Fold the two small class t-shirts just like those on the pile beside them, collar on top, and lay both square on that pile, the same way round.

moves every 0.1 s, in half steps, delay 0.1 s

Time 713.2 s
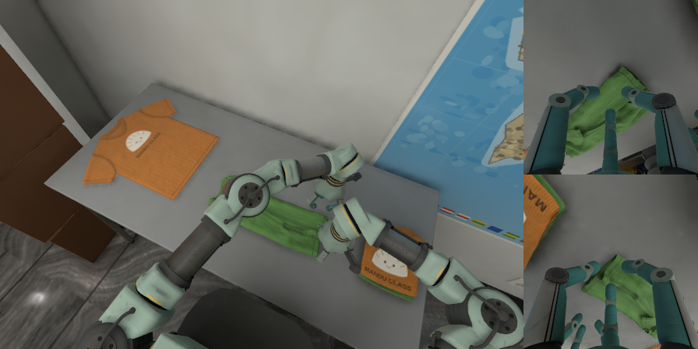C558 R555700311499600503401499515037t500474646i524513647m477514646e605636260 L557700348497600499578502437037t500527647i523486647m477486647e496633317

R472552509 L522554484
R478536506 L513538486
hold
hold
R498498500
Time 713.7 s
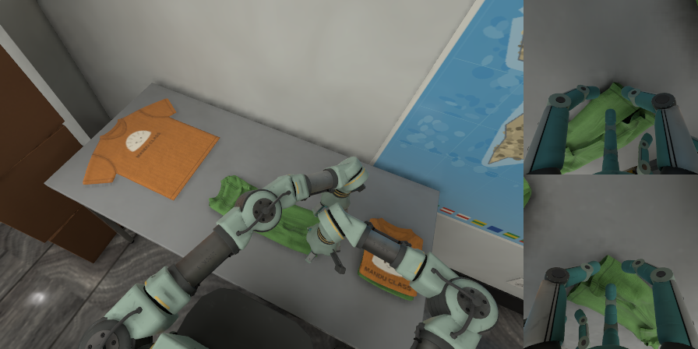C558 R549710313499600503401498515037t500474646i524513647m477514646e602643265 L562710345497600499578502438037t500527647i523486647m477486647e502641313

hold
hold
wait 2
L493498496
hold
hold
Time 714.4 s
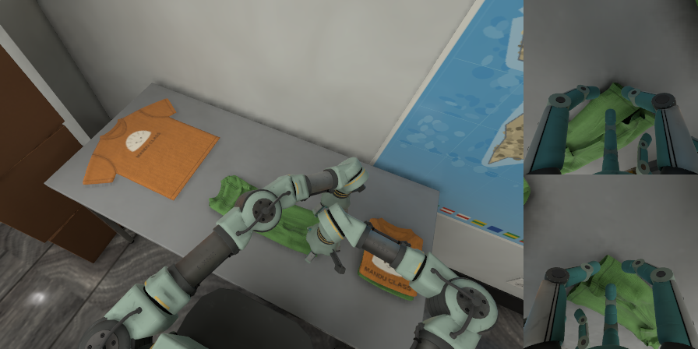C558 R550710313499600503401498515037t500474646i524513647m477514646e602643265 L562710345497600499578502437037t500527647i523486647m477486647e502641313

R498498500
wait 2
R498512500 L497510495
R498526498 L499524494
R498538498 L500538492
R498538498 L500538490500498502500
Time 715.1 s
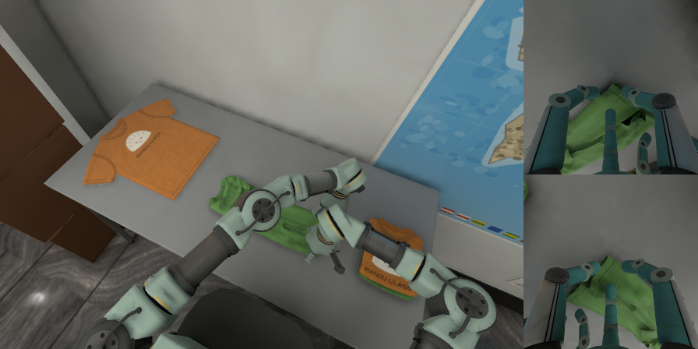C558 R550712313499600503401498515037t500474646i524513647m477514646e602644265 L562711345497600499578502437037t500527647i523486647m477486647e502642313

R498526498 L500526492
hold
hold
hold
L493498496
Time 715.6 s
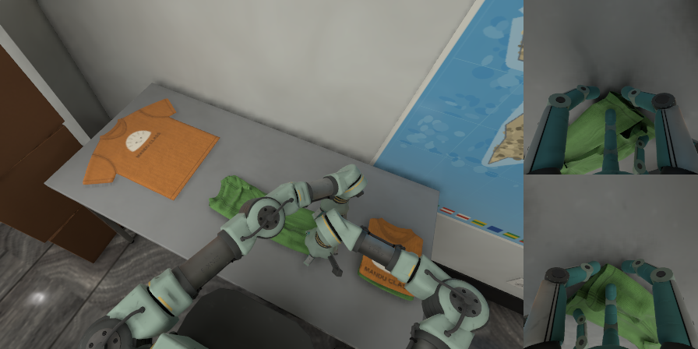C558 R550717313499600503401498515037t500474646i524513647m477514646e602648265 L563717344496600499579502438037t500527647i523486647m477486647e504647311

hold
R498498500
R498500500 L495498497
R498502500 L495500497
R498504500
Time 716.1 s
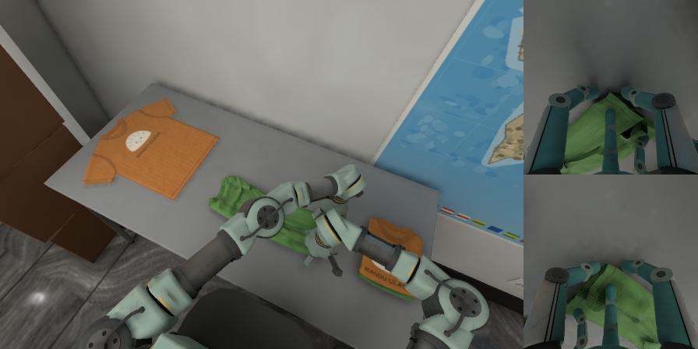C558 R550717313499600503401498515037t500474646i524513647m477514646e602648265 L563717345496600499579502438037t500527647i523486647m477486647e504647311

R498506500 L495500495
L495500495
R496506499
L495502497
R498502498m499500501 Lm500501500
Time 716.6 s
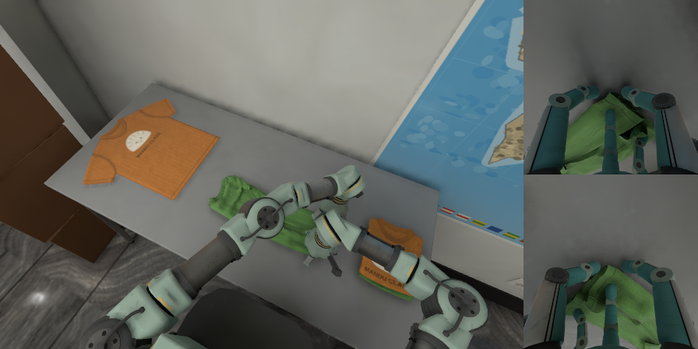C558 R550718313499600503401498515037t500474646i524513647m478513646e602648265 L563718344496600499579502438037t500527647i523486647m477486647e504647311

R498502498
Rm498500501 L495500497
Rm498500501 L495502497
R498504498 Lm499500500
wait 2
Rt500505500i496498500m503498501 Lt500494499i496503500m503502500
R498504500 L495500497t500494500
Ri496498500 L493500494t500494500i496503500
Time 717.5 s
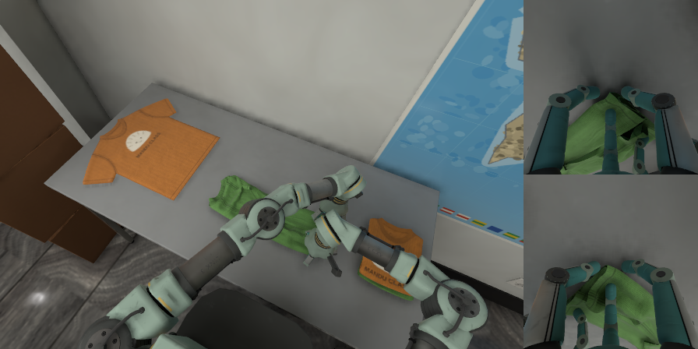C558 R550718313499600504401498515035t500475646i523513647m478513646e602649265 L563718344496600499579502438035t500525647i522487647m478487646e504648311

R498504502t500505500i495498500m504498500 L493500496t500495500i496502500m503502501
Ri496498500m504498500 L493500496t500495500i496502500
R496504499t500505500i496498500 L493502496t500495500i496502500m503502501
R496504499t500505500i496497500m503498501 L493502496t500495500i496502500m503503500
Rt500505500i496497500 L493502496t500495500i496502500m504503500
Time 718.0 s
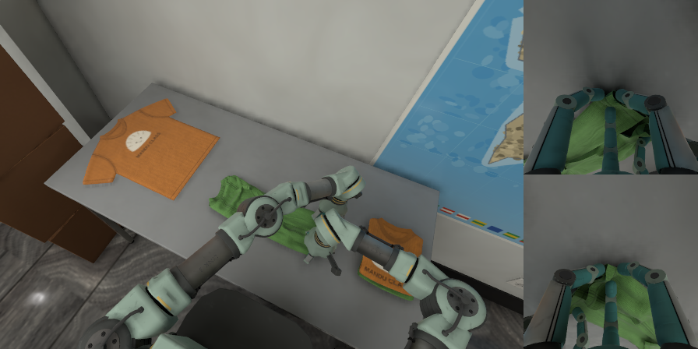C558 R549718314499600504401498515022t500482646i517510647m484510646e602649265 L562718344496600499579502438021t500516647i516491647m482489646e503647312

R498504502t500505500i495497500m503498501 L493502496t500495500i495503500
Rt500505500i495497500m503498501 Lt500494500i495503500m503502501
R498504500t500505500i494497500m499500501 L493502496t500494500i495503500m503502501
R498504500t500506499i494497499 Lt500494500i495503500m503502501
R498504500t500507499i493497499 L493502496t500493499i495503500m499500500
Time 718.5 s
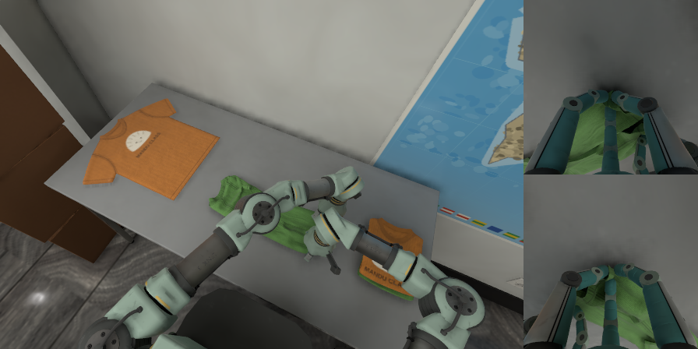C558 R549718315499600504401498515012t500488647i512506648m486508646e601649266 L561718344496600499579502438008t500509647i510494647m486492647e501646314

R498504502t500507499i493496499m499501500 Lt500492499i494504499
R498504502t500507499 Lt500496498i493504499
R498504502t500507496i491495495m506497498 L494502499t500492496i491506495m506504498
Rt500516490i480488486m518490491 Lt500482489i480513485m518511490
R498504500t500524484i470482476m527484482 Lt500474483i471518475m527516481
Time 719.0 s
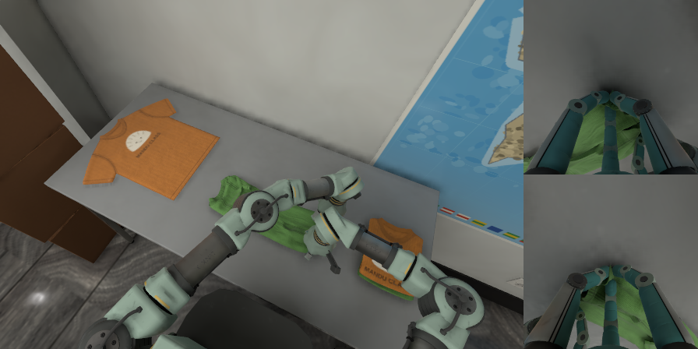C558 R549718315499600503401498515008t500492648i509506649m486509646e601648266 L561718343496600499579502438005t500507649i508494649m487492646e500645315

Rt500526483i469481474m526485481 Lt500473482i469520473m527516479
hold
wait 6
R494480501 L490482500498500498500
R489460502500500498500 L487462502
R483442505 L480442506
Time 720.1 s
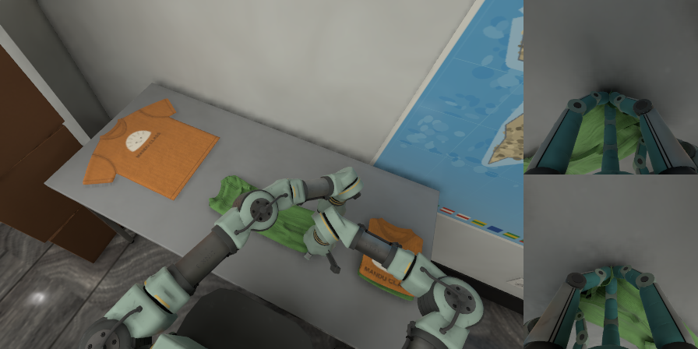C558 R549718315499600503401498515003t500493647i508506648m491506644e600648266 L561718343496600499578502438002t500506648i507494648m490493645e500645315

R478438506503500496500 L476436505498500500500
R474440505 L472438509498500500500
R474442509 L471442511
R471444511500500498500 L469444514498500500500
R469444512 L465446513
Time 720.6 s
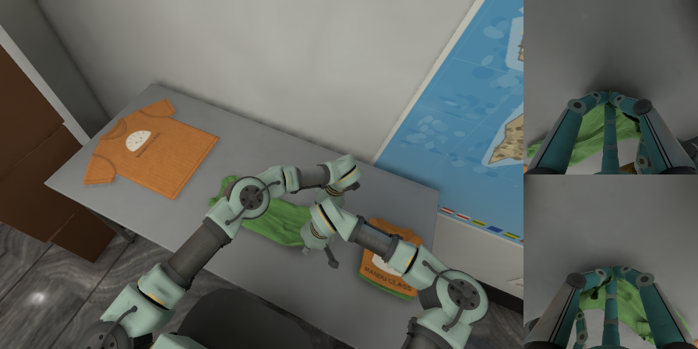C558 R545706317500600504401500515003t500493647i508506648m491506644e598641268 L557706345497600497579501438002t500506648i507494648m490493645e494636319

R465446511500500498500 L462448515496500499500
R463448513500500498500 L460448514
R460450514 L460450516
R463454513500500498500 L462454517498500498500
R474466509 L471468511
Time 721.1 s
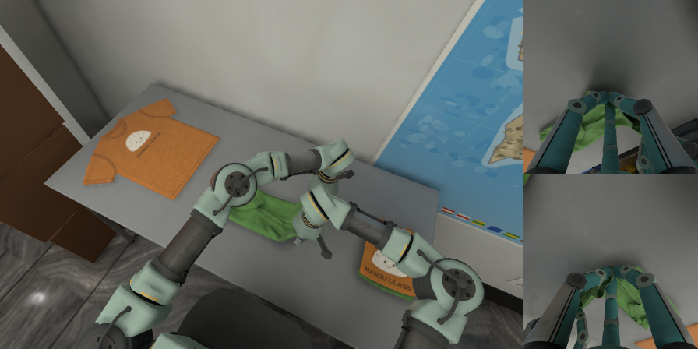C558 R538695320502600504401501515003t500493647i508506648m491506644e591633273 L550695349498600496578499438002t500506648i507494648m490493645e487628322

R485480503502500498500
hold
hold
R500498498 L498498498i470520474
hold
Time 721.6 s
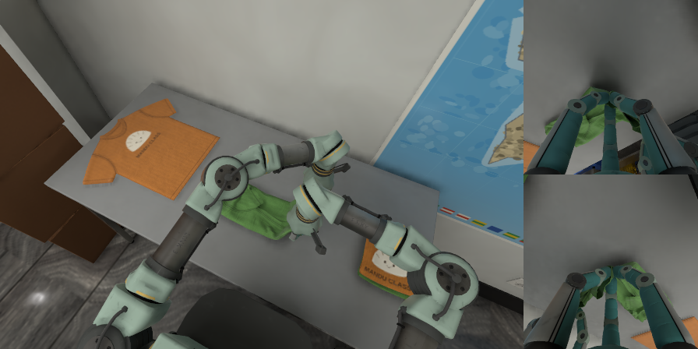C558 R535691321502600505401502515003t500493647i508506648m491506644e588630274 L547692350499600495578498438002t500506648i507494648m490493645e483625324

hold
hold
L498498498
hold
hold
L498498498
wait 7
B500502500
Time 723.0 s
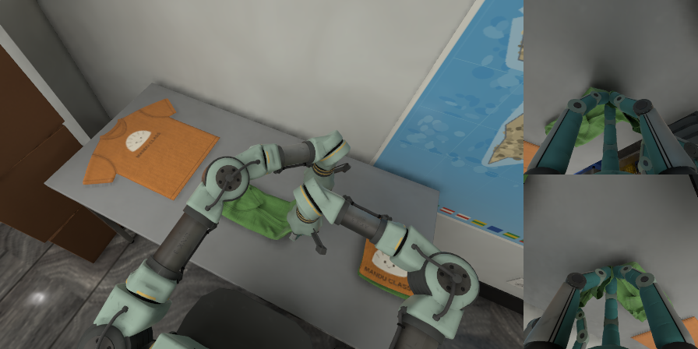C558 R535691321502600505401502515003t500493647i508506648m491506644e588630274 L547692351498600495578498438002t500506648i507494648m490493645e484625323

B500510500
B500524500
B500539500
B500551500
B500560501
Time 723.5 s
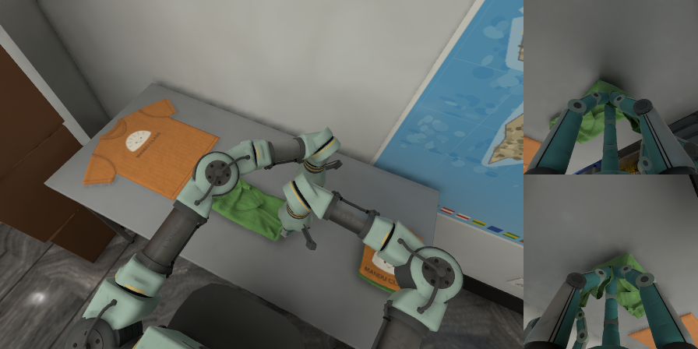C558 R526691325502600505401501515003t500493647i508506648m491506644e581630278 L538692355498600495578499438002t500506648i507494648m490493645e476625327

B500566501
B500568501
B500565500
B500559500
B500550500
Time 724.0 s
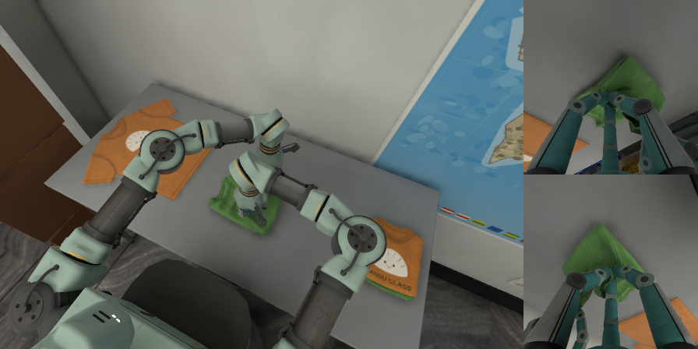C558 R496691339503600505401502515003t500493647i508506648m491506644e552630291 L507692369499600495578498438002t500506648i507494648m490493645e448625340

R503498496 B500539501
B500525501
hold
hold
hold
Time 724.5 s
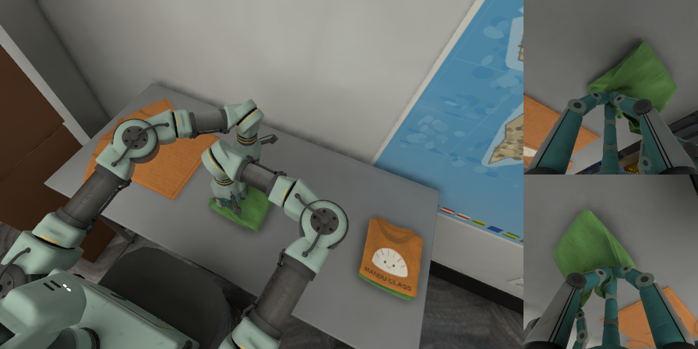C558 R482691346503600505401502515003t500493647i508506648m491506644e537630299 L494692376499600495579498438002t500506648i507494648m490493645e432625348

hold
hold
hold
hold
hold
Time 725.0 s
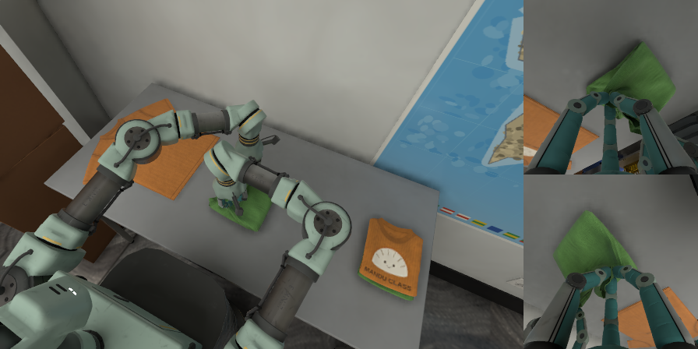C558 R483691345502600505401502515003t500493647i508506648m491506644e537630299 L495692375499600495579498438002t500506648i507494648m490493645e432625348

hold
R489506504497500493500 L487506502496500489500
R476514509493500484500 L476516507490500478500
R464522515490500478500 L467522514486500469500
R462524519489500475500 L464524515482500466500
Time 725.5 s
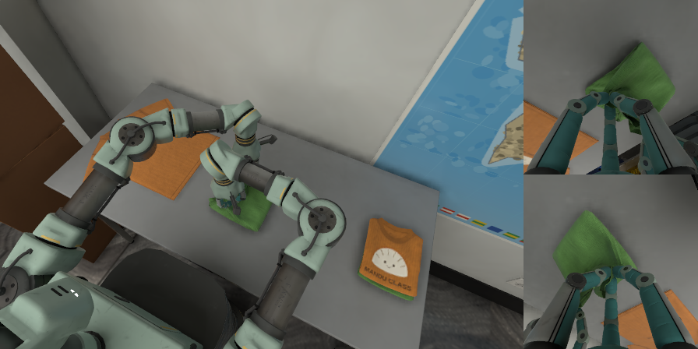C558 R482693346507600503401507515003t500493647i508506648m491506644e534630301 L494694376505600492578491438002t500506648i507494648m490493645e428626350

R464526517489500475500 L466522516484502466500
R466524516488500477500 L467524514484500466500
R466524516490500478500 L469522512484500466500
R466524516490502478500 L467524512484500466500
R467530514490500478500 L467530512484500468500m526516480
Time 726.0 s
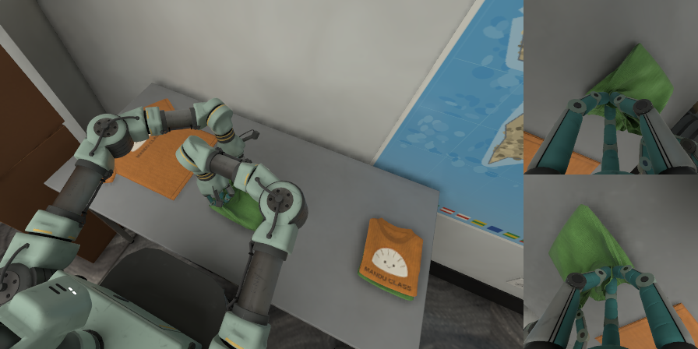C558 R475699350524597495404525513003t500493647i508506648m492506644e516629309 L487699379530594481573465441002t500506648i507494648m490493645e408634359

R469536512490500478500 L467538512486500469500
R469542510490500480500 L469542510486500471500
R471542511492500480500 L469544510486500471500
R472544509492500480500 L469544510486500471500
R474540509492500480500 L472542509487500471500
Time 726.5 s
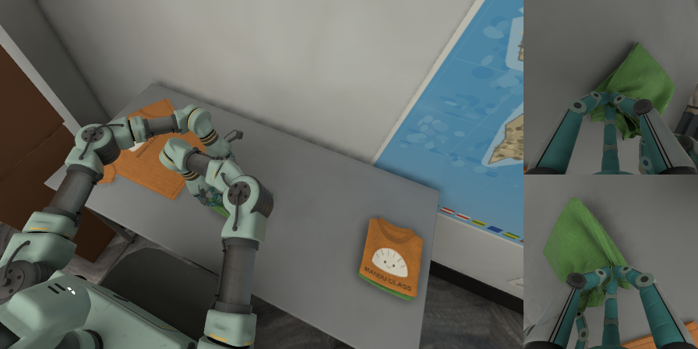C558 R468707353539591487409541511002t500493647i508506648m492506644e497632315 L481707382549582471562443446002t500506648i507494648m490493645e393648363

R481528504 L481528504492500480500
R489512502497500493500 L489512502496500489500
R498500498
hold
hold
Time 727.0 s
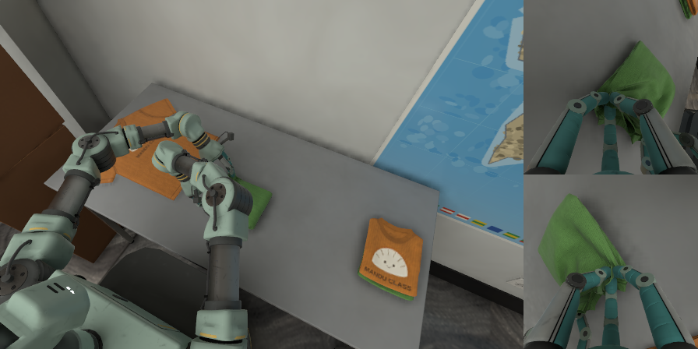C558 R465712354546587484413548510002t500493647i508506648m492506644e486637316 L478712383559574467555434449002t500506648i507494648m490493645e386657362

hold
hold
L501496496
L503496495
hold
hold
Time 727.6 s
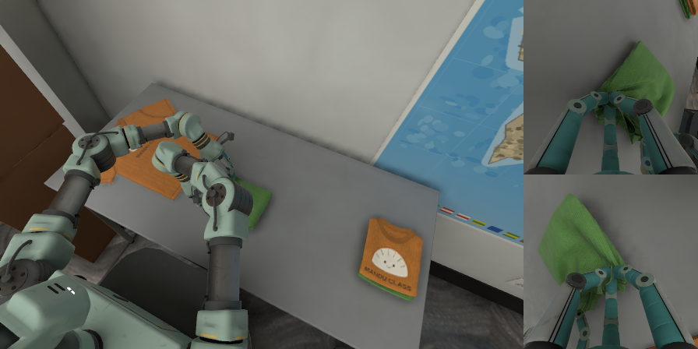C558 R465712354546587484413548510002t500493647i508506648m492506644e486637316 L478712383558574467555434449002t500506648i507494648m490493645e386657362

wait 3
R498496498t500521486i473483478m519488485 L498496498t500478485i474517478m522514483
R496496497502500502500t500503494i490493490m505496495 L498494500502500502500t500497494i492507491m507506494
R494494499503500505500t500484499i512506498m487507502 L496494501501500504500t500515499i513495498m489495500
R494494499503500507500t500479499i520511499m480511503 L496494501503500505500t500525500i521490500m482491502
R496492499503500507500t500475501i522513501m478513504 L496494501503500505500t500526500i524487501m479488503
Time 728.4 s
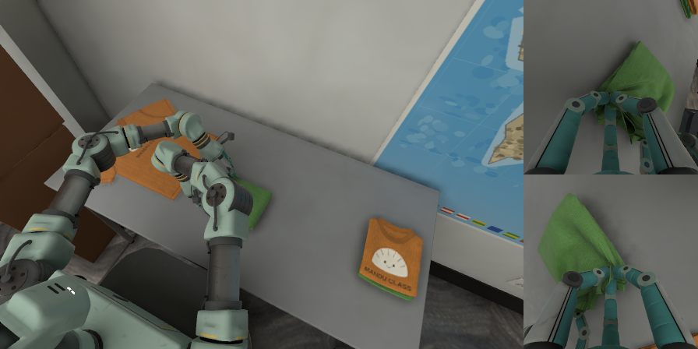C558 R464712354545588485412547510006t500489645i509505645m490505643e486637316 L478711383558575468555435448005t500509646i508495645m489494644e386656363

R495494497t500486501i514508501m487507502 L496494501503500505500t500515500i515492501m488493502
R495494497503500505500t500495500i505503500m496503500 L493492503501500504500t500505500i505497500
R495494497503500505500 L494492501501500504500m500499500
R494492499503500507500t500501500i499500500m501500500 L494492501501502504500t500499500m501500500
R494492499503500507500 L496492501503502507500
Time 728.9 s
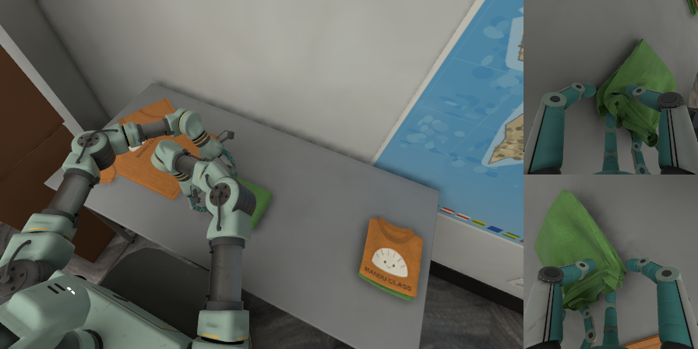C558 R463711355542590486410543511050t500467646i529516646m471517647e488637316 L477711384555577468558437448050t500533647i529483647m471483647e387655363

R490488500504500509500 L493488505506500511500
R488484500506500511500 L491482506507500516500
R484478499507500516500 L488478508509500518500
R482476498509500516500 L486476507511500518500
R484476501509500516500 L486476507511500518500
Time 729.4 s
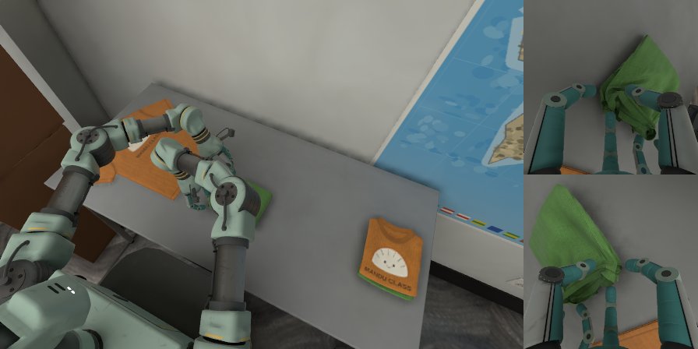C558 R460709355535593489408536512049t500467646i528516646m472517647e491635316 L475709386549582471562444445049t500533646i528484647m472483647e388650363

R484478501509500516500 L486476509510500520500
R488478500507500518500 L490474508510500522500
R491478496507500518500 L494476507511500525500
R495476495509500518500 L499474504513500527500
R495476493509500518500 L500474502513500527500
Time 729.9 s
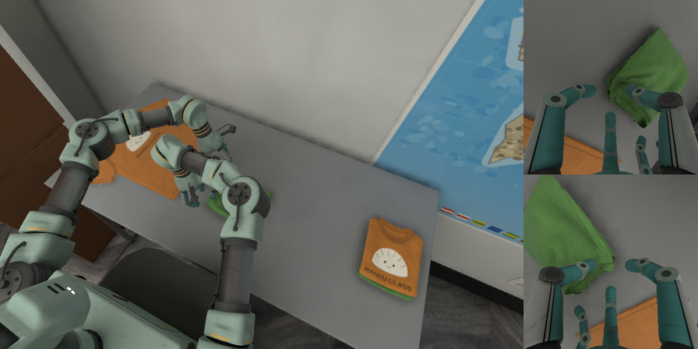C558 R457704356523597495404524514049t500467646i528516646m472517647e497634315 L472704388535591477569458442049t500533646i528484647m472483647e392642362

R495476493509500518500 L498474502513500527500
R495476493509500518500 L498476502513500525500
R497482495 L498482502511500518500
hold
hold
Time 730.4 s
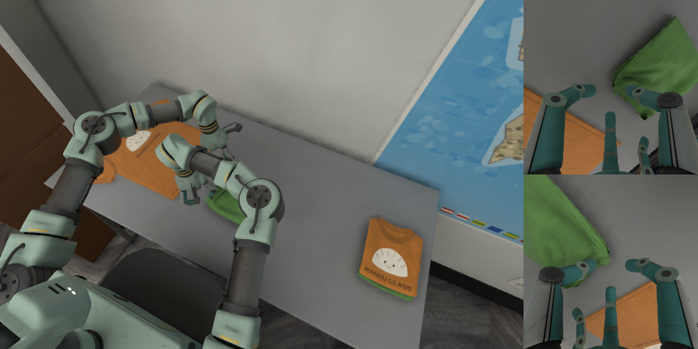C558 R455700355511599501402511515049t500467646i528516646m472517647e506634313 L471700390518597486575477439049t500533646i528484647m472483647e401633361

hold
hold
hold
hold
L503498495
R501496496
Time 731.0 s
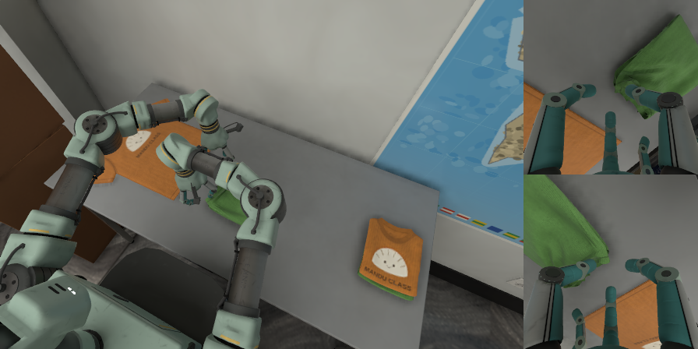C558 R455700355510599501402510515049t500467646i528516646m472517647e506634313 L471700390517598487576479438049t500533646i528484647m472483647e401633360

hold
hold
hold
R505504495500484500500 L504502493502514502500
R509508494500470500500 L509508487504526503500
R513514495498458502500 L511514484505536503500
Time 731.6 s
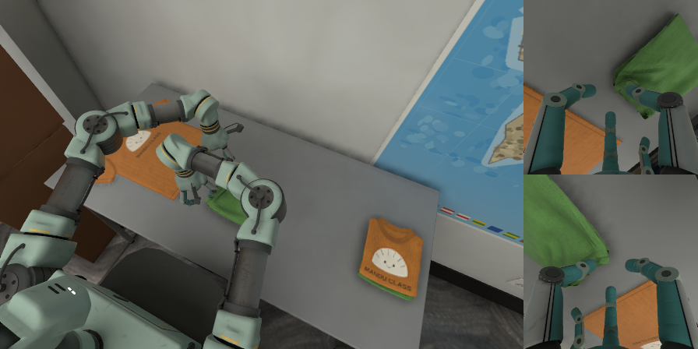C558 R455700355510599501401510511049t500467646i528516646m472517647e506634313 L471700389516598486574479436049t500533646i528484647m472483647e402633360

R513514495498456502500 L513514484507538504500
R513516495498456502500 L511514484507540504500
R511516494500456500500 L512514482507540504500
R511514494500456500500 L510514482505540503500
R511514494500456500500 L512514482505540505500
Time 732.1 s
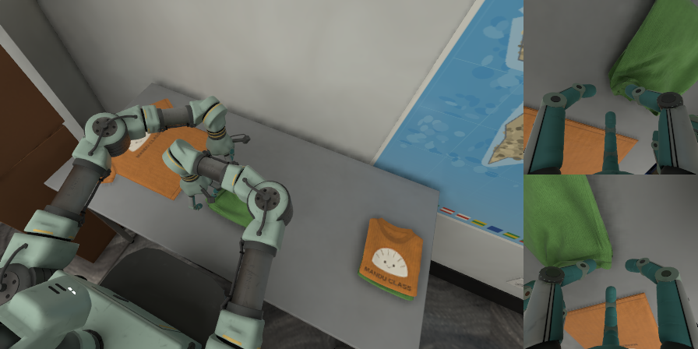C558 R458704354509600503403510479049t500467646i528516646m472517647e509635313 L474704387510599487553484417049t500533646i528484647m472483647e407634360

R513514495498456500500 L512514482505540505500
R513516495498456500500 L511514484507540506500
R513514495498456502500 L511514484507540504500
R509514494500458502500 L511512484507538504500
R507508493500470502500 L509508487504526501500
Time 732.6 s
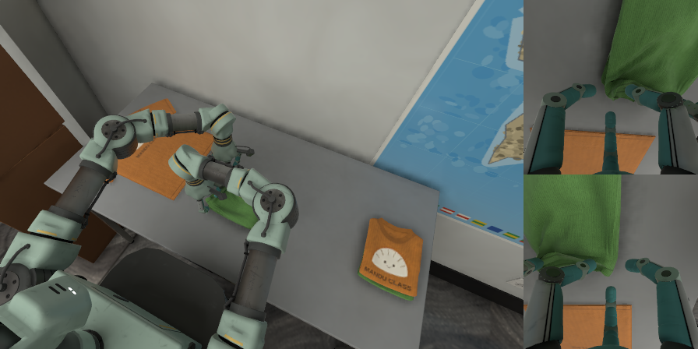C558 R460707354508600505415509449049t500467646i528516646m472517647e513636312 L476707384503599490526490404049t500533646i528484647m472483647e412634358

L504504491502514500500
hold
hold
L498496498
hold
R500498498
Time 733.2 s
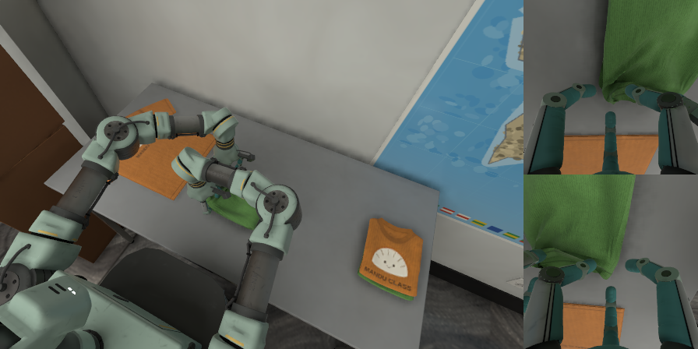C558 R461709353506600505420508440049t500467646i528516646m472517647e514636311 L477709383502600491518491402049t500533646i528484647m472483647e413635358

R500498500
L498496500
hold
hold
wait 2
R501512496 L501512496
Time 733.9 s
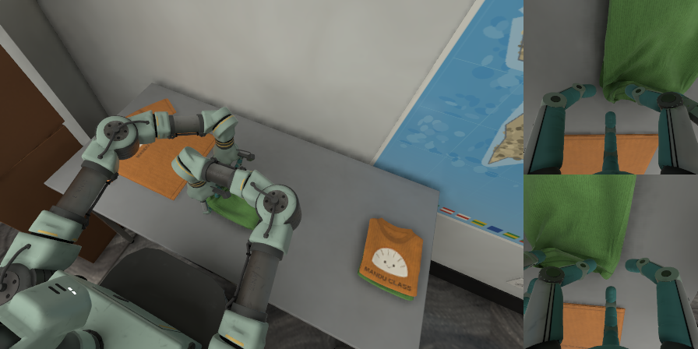C558 R461709354506600505420508440049t500467646i528516646m472517647e514636311 L476708383502600491518491402049t500533646i528484647m472483647e413634358

R499528494500500498500 L503528496502500500500
R500542492 L503542495
R500542492 L505542495
R501530494500502500500 L501530494
L501514496
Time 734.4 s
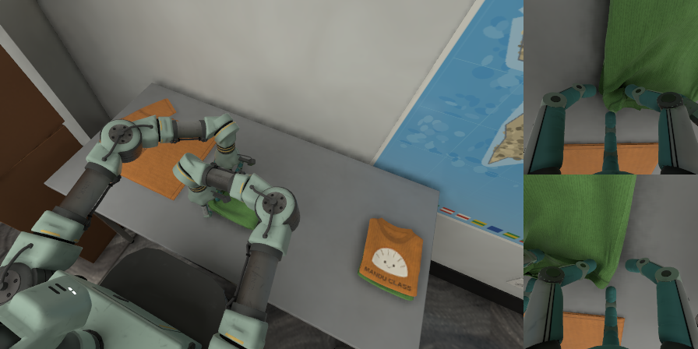C558 R461715353507600505420509440049t500467646i528516646m472517647e514640312 L477715383501600492518491402049t500533646i528484647m472483647e414638358

hold
hold
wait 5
R500498498 L500500498
R500502498 L500504498
R500504498 L501506496
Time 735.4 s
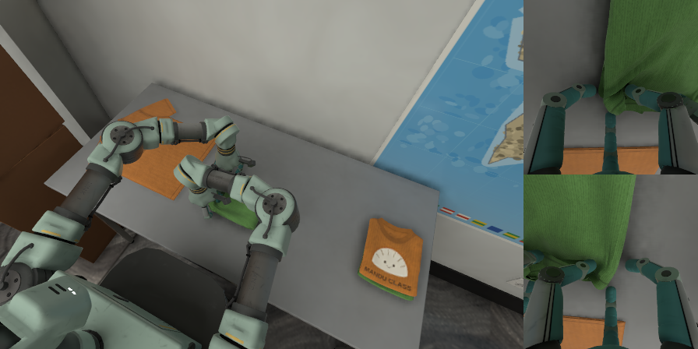C558 R461717353507600505420509441049t500467646i528516646m472517647e514641312 L477717383501600492518491402049t500533646i528484647m472483647e414639358

R500506498 L499508496
R500506498 Lt500499501
R502506498t500501501 L498504498
Lt500500501
hold
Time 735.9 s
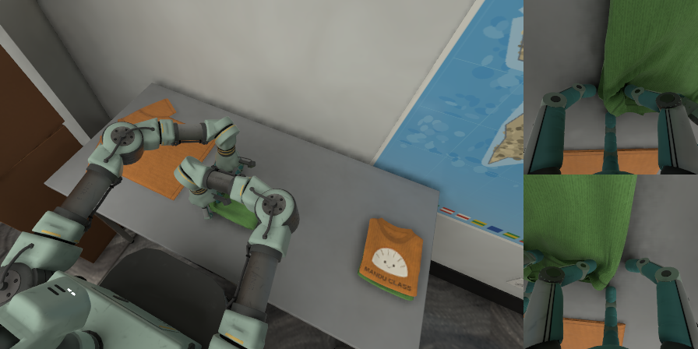C558 R461718353507600505420509441049t500468647i528516646m472517647e514642312 L477717383502600491518491402048t500532647i528484647m472483647e414640358

hold
R500504498t500499500 L498506498
hold
L498504498
R500504498 Lt500501500
hold
hold
Rt500499501
hold
Rt500498501
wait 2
Rt500505500i497498500m504497500 Lt500496500i496503500m504503500
R502504498 L499504496
R504504501t500505500i497498501m505497500 L499504494t500495500i496503500m504503500
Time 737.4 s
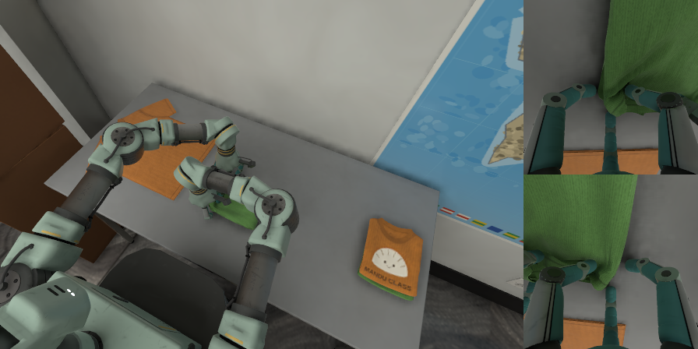C558 R461718353508600506420510441048t500468647i528516646m472516647e514642312 L477717383502600491518491402047t500532646i528484647m473484647e414640358

Rt500500499i497498501m505497500 Lt500495500i496502500m504503500
R504504499t500499500i496498500m505497500 L499504496i496502500m504503500
R504504499i495497500m505497500 Lt500501500i496502500m505503500
Ri495497500m505497500 L499504496t500501500i496502500m505503500
R504504501i495497500m505497500 Li496502500m505503500
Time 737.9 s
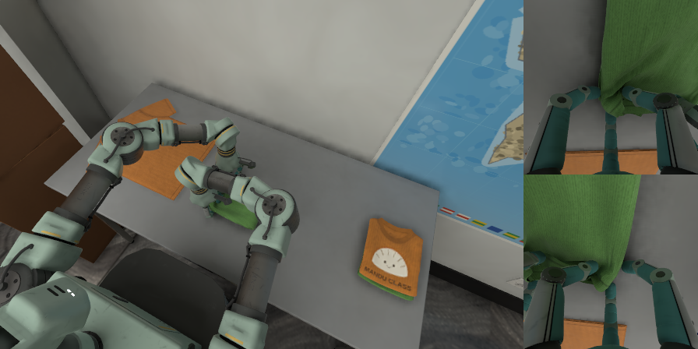C558 R462718353508600506420510441036t500471646i522513647m480512647e514642312 L477717382502600491518491402035t500528646i522488647m479488647e414640358

R506504501i495497500m505497500 L499504494i496502500m505503500
R506504501i495497500m505497500 Li495503500m505503500
R506504501i495497500m505497500 L499504494i495503500m505503500
R506504501i495497500m505497500 L499504494i495503500m506503500
R506504501i494497499m505497499 L500504492i495503500m506503499
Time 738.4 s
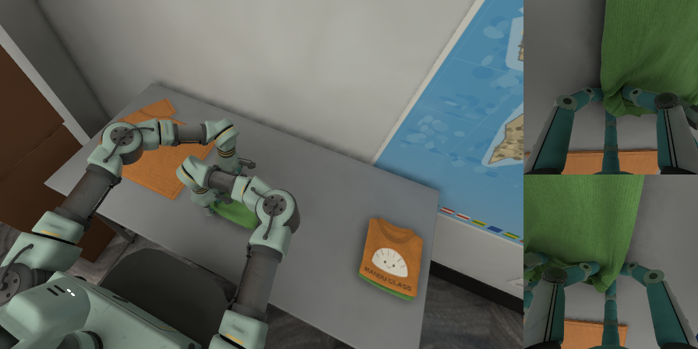C558 R462718354508600506420509441025t500472646i516509647m486508647e514642312 L477717381502600491518491402026t500528646i516491647m485491647e414640358

R506504501i494496499m506497499 Li494503499m507504499
R506504501i494496499 L502504492i494503499m507504499
R506504501m505497500 Lt500502501i494504499m506503499
R506504501i495497500m505497500 L502504492i495503499m507503499
R506504501i495497499m506497499 L500504492i494503499m507504499
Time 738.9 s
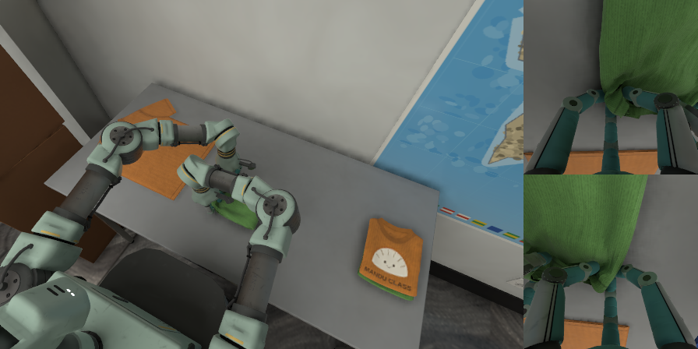C558 R463718354508600506420509441016t500473645i510506647m492504647e515642312 L477717381502600491518491402018t500528646i511494647m491495648e414640358

Ri494497499m507497499 Li494503499m507504499
R506504499i492496498m506498498 Li493504499m506503498
R504504499t500506499i486493492m514494492 Li494503499m504501498
R504504499t500516494i475487482m525488481 Lt500492498i485507491m516508490
Rt500523490i467484473m533484472 Lt500483493i475513481m527514480
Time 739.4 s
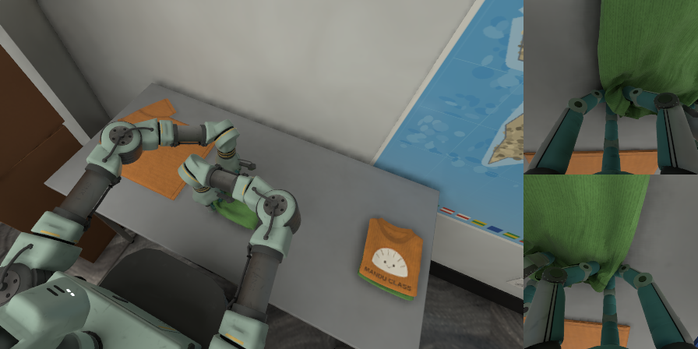C558 R464718355507600506420509441013t500473645i509503649m492501649e515642312 L477717380502600492518491402014t500528646i509496649m492497649e414640359

Ri468486474 Lt500476489i468517472m534518471
Lt500480491i469514474m534515472
Rm533487474
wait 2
R503486496 L501490496
R505470497 L503476495
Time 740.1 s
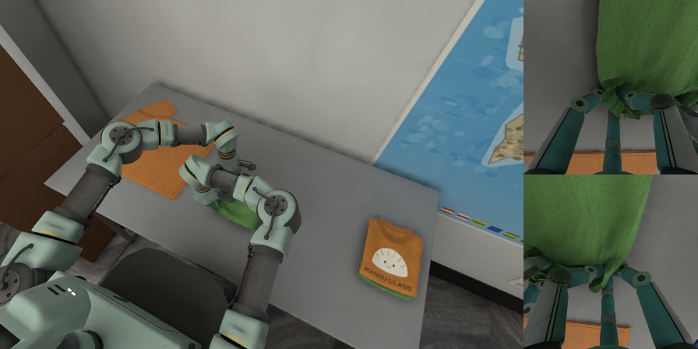C558 R464718355507600506420509441007t500481643i508499647m493498647e515643312 L478718380502600491518491402007t500519643i508501647m494502647e414640359

R505458495 L505462495
R505452495 L506454493
R510448492i468487475 L510446492
R516442489 L516442489
R522440484 L523440486
